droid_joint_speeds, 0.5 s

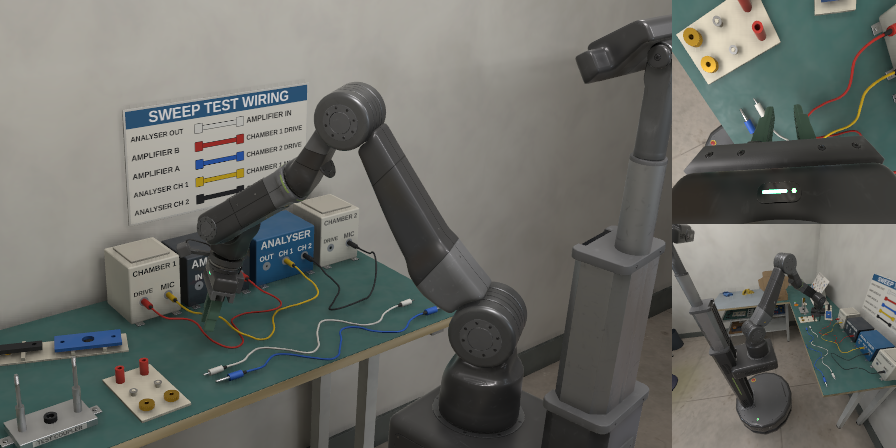R joints -21 46 81 14 42 -47, 605 182 93, 14 23 -96, 85 -52 0, 28. Torso joints 458. Base. Camera -657 1202 989, 62 -68 -39, -73 -68 4

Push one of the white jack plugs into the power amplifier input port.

[-0.06, 0.04, 0.13, 0.16, -0.02, -0.70, 0.75, 0.000, 0.000, 0.000, 0.000]
